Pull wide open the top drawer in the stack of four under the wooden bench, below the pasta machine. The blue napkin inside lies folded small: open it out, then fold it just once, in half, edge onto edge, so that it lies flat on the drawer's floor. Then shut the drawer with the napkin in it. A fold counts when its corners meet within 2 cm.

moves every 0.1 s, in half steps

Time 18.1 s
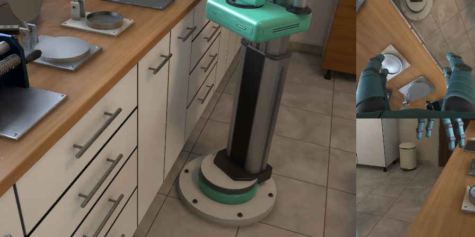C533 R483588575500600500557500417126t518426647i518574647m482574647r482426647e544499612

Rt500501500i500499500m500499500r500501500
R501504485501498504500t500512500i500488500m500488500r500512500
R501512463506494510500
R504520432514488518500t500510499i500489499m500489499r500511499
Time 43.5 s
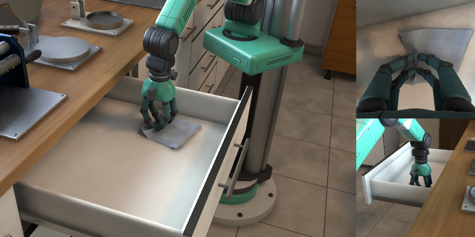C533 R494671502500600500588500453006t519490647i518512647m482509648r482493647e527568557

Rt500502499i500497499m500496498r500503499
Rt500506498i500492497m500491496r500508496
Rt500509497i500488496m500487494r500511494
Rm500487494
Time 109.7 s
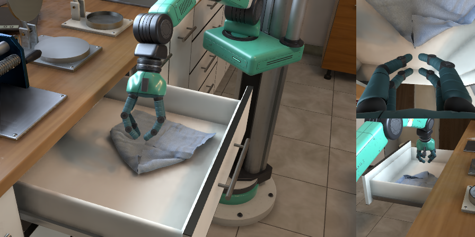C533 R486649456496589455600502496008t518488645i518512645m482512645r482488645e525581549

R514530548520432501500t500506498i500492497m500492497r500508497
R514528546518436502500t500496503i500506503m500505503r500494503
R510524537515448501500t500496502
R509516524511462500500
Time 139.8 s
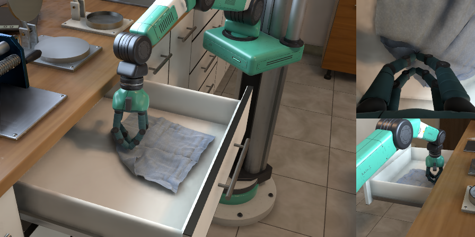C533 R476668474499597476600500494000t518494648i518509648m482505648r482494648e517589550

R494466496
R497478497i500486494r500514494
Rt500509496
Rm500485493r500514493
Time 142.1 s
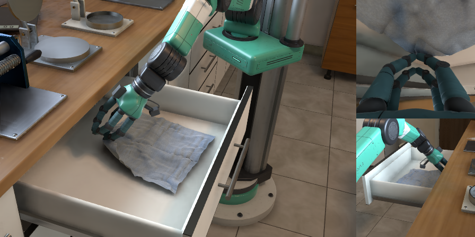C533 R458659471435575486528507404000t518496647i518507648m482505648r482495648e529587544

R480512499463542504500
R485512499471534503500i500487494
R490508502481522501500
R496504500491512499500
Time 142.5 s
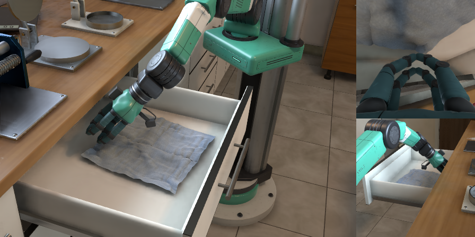C533 R455662471431571488505488401000t518496647i518507647m482505648r482495648e528591543

R498500501496504500500t500501500i500497499m500498498r500502498
hold
Rt500501500
Rt500502499i500495498m500496498r500504498
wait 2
Ri500494498m500495498r500505498
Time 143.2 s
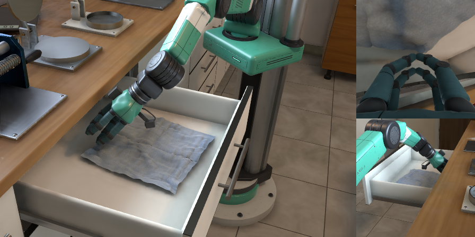C533 R455662471431571487503486401000t518495647i518508648m482506648r482493648e528591543

hold
Ri500495498
Rm500496498
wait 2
Rt500502498
hold
Rt500503498i500495497m500495497
Rt500504498i500493497m500493497r500507497
R504498499502498499500
R517488489505490496500t500499499i500498498m500498498r500502498
R534474476508480493500t500491500i500507499m500507499r500492499
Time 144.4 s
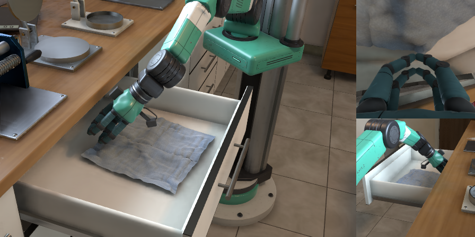C533 R457660470432572486507488401000t518493646i518507647m482507647r482494647e529591543

R556462461511468489500t500486500i500513500m500513500r500486500
R570460449512456487500i500513500m500513500r500487500
R576470442513448489500
R573480439512444491500i500504500m500504500
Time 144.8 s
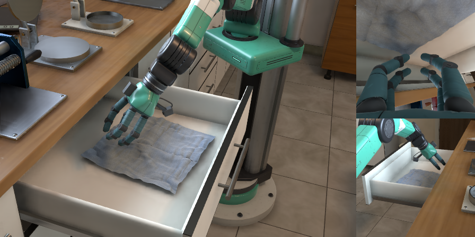C533 R470654460444579474535494407023t518480646i518519646m482519646r482481647e533585544

R570494438510442494500r500499500
R568498437509440495500i500499500
R568504437507440497500i500499500
R570508436506440498500
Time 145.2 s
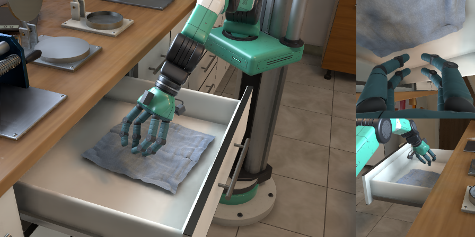C533 R484654447459582460568498427023t518480646i518519646m482520647r482480647e535586542

R569518439506442500500
R566524444504446500500
R555528455503456501500
R543524468501468502500
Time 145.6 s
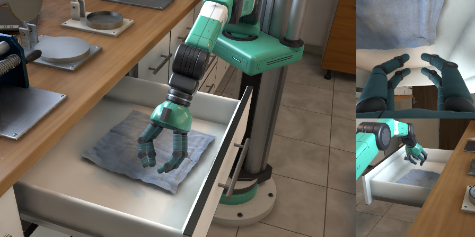C533 R497658437474583451588500453023t518480646i518519646m482520647r482480647e537594539

R521514483
R509506495500494500500
hold
hold
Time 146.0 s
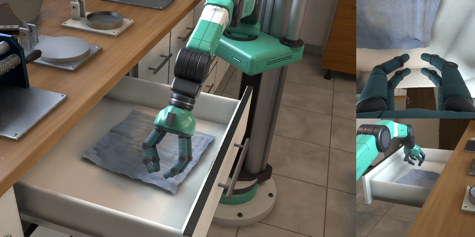C533 R499659435476583450590500457023t518480646i518519646m482520647r482480647e538596538

hold
hold
R499518498498500501500
R499536498496500501500
R501548497
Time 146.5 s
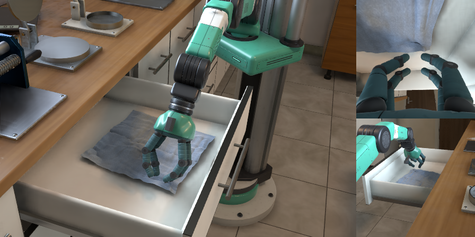C533 R499664435476582449590500457023t518480646i518519646m482520647r482480647e538596538

R501542497
R501534497
R499526498
hold
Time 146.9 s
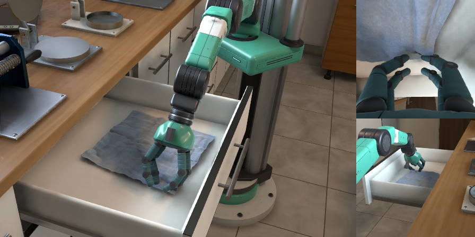C533 R499670435476582448590500457023t518480646i518519646m482520647r482480647e537600537

hold
Rt500505500i500496500m500495500r500505500
hold
Rm500495500r500505500
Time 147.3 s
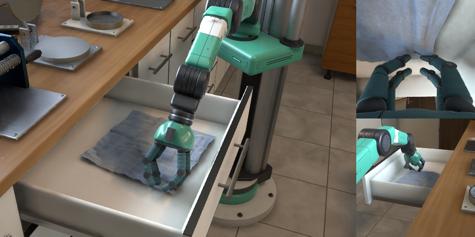C533 R499670435476582448590500457017t518484646i518517646m482516647r482484647e537600537

Rt500505500i500496500m500495500r500505500
Ri500496500m500495500r500505500
Rt500505500i500496500m500495500r500505500
Rt500505500i500495500m500495500r500505500
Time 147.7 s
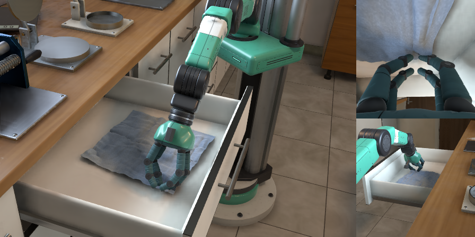C533 R499669435476582448590500457010t518488646i518514646m482511647r482489647e537600537

Rt500505500i500495500m500495500r500505500
Rt500505500i500495500m500495500r500505500
Rt500505500i500495500m500495500r500505500
Rt500505500i500495500m500494500r500506500
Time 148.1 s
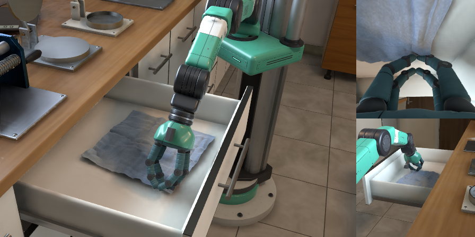C533 R499669435476582448590500457000t518495647i518510647m482507647r482493647e537600537

Rt500505500i500495500m500494499r500507499
Ri500494500m500493499
R498506501i500493499
Ri500492499
Ri500493499r500505498
Rt500507497i500491496m500489495r500511495
Rt500511495i500486493m500484492r500516492
hold
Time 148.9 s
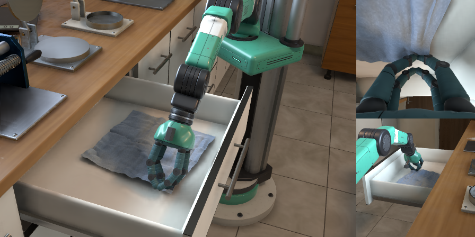C533 R499669435476582448590499457000t518497648i518508648m482505648r482494648e537600537

hold
R500490504
R500474506
R500462504
R501462504t500509495i500487494m500486493r500514493
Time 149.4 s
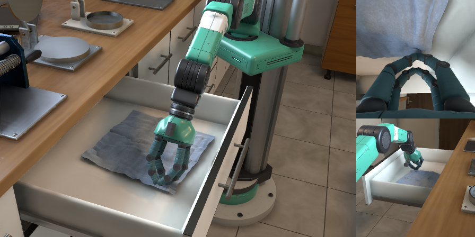C533 R499665435476582448590500457000t518497648i518508648m482505648r482494648e538596538

R501478502i500486494m500485493r500515493
R501490502
Rt500499499i500496498m500499498r500502498
hold
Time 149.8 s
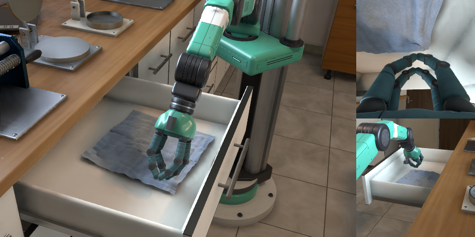C533 R499662436476582448590500457000t518497647i518508648m482505648r482494648e538595538

hold
Rt500504498i500493497m500493497r500507497
Ri500492497
Rr500507497
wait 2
Ri500494497m500494497r500506497
Rt500503498
hold
Rt500504498i500493497
Rt500504498
Rt500499499i500499498m500499498r500501498
Rt500490500i500509500m500509500r500491500
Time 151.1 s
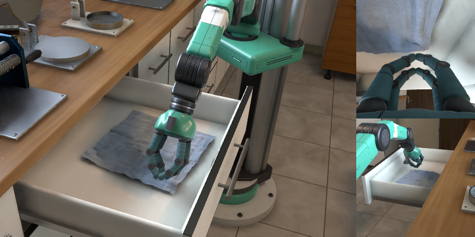C533 R499663436476582448590500457000t518494646i518507647m482506647r482494647e538595538

Rt500484500i500515500m500515500r500485500
Ri500514501m500515500r500486500
Rm500509500
Rr500496500
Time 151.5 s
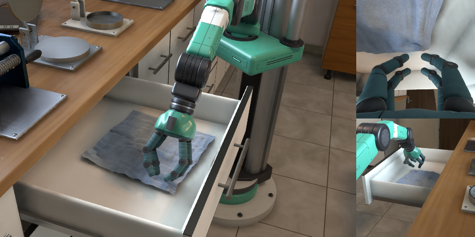C533 R499663436476582448590500457026t518479646i518521647m482520647r482480646e538595538

hold
Rt500501500i500500499r500500501
Ri500499500
R498502501r500501500
R491512504502500499500
R481522507504500499500
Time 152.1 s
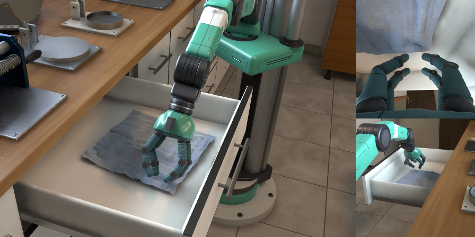C533 R498664436476583449590500457026t518479646i518521647m482521647r482479647e538595538

R479530508506500498500
R485528506
R494526502
R498520501
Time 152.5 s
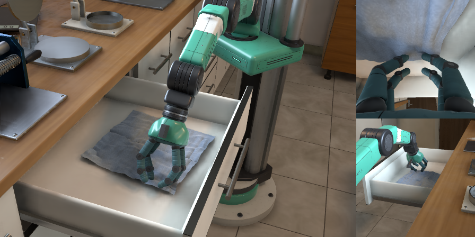C533 R496669437477584451590500457025t518479646i518521647m482521647r482479647e535599538

hold
hold
Ri500501500
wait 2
Rt500505500i500495500m500495500r500505500
hold
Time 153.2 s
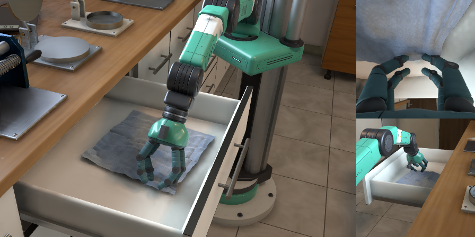C533 R496670437477584450590500457024t518480646i518521646m482521647r482480647e535600537

Rt500505500m500495500r500505500
Rt500505500i500495500m500495500r500505500
Rt500505500i500495500m500495500r500505500
Rt500505500i500495500m500495500r500505500
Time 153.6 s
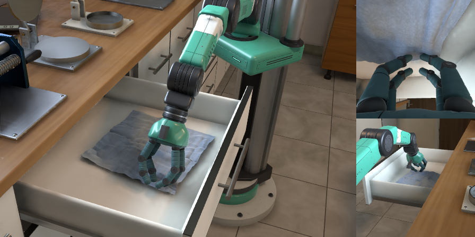C533 R496670437477584450590500457013t518487646i518516647m482514647r482486647e535600537

Rt500505500i500495500m500495500r500506500
Rt500505500i500495500m500495500r500506500
Rt500505500i500494500m500495500r500506500
Rt500505500i500494500m500494500r500506500
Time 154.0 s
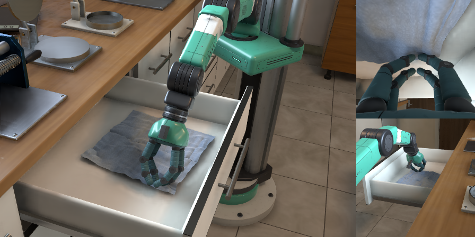C533 R496669437477584450590500457004t518492646i518513647m482509647r482492647e535600537

Rt500505500i500494500m500494500r500506500
Rt500505500i500494499m500494499r500506499
Ri500493500m500493499
Ri500493499
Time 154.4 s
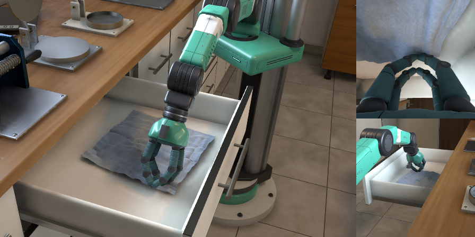C533 R496669437477584450590500457000t518496648i518509648m482507649r482494648e535600537

Ri500492499
Ri500494497m500493497
Rt500507497i500489495m500488495r500512495
Rt500510495i500485493m500484492r500516492
hold
Rr500515493
Rm500485493
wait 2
R499490503
R500476504
R501462504
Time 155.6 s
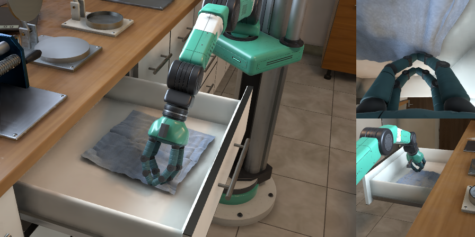C533 R496668438477584451590500457000t518497647i518508648m482505648r482495648e535598538

R501462504
R501476502
R501490502
Rt500499499i500496498m500499498r500501498
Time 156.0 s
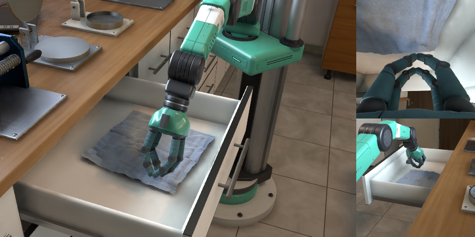C533 R496662438477584451590500457000t518497647i518508648m482505648r482495648e536595539

Rt500498499i500497499
Rt500498499m500499498r500501498
Rt500502498i500494497m500495497r500505497
Rt500505498i500492497m500493497r500507497
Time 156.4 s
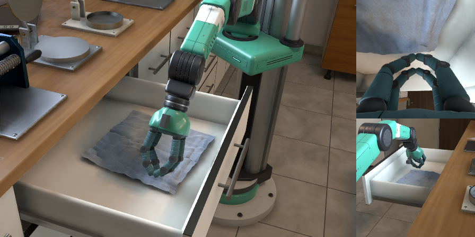C533 R496663438477584451590500457000t518494647i518507647m482506647r482494647e536595539

R500500500499506496500t500504498i500493497m500494497r500506497
R500498500495520487500t500498500i500500499m500500499r500500499
R498496501489540476500t500489500i500509500m500510500r500490500
R498492501482562464500t500485500i500514500m500515500r500486500
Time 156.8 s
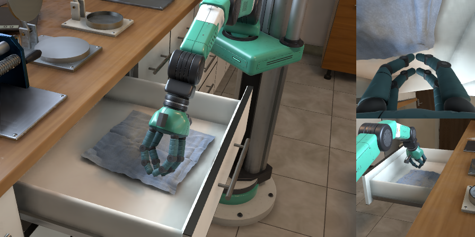C533 R496662438477584451581489442006t518488647i518510647m482510646r482490646e536595539

R498490501478578455500m500513500r500487500
R497490499476586449500t500494500
R497492499475588447500r500497500
R499494498475588447500m500501500
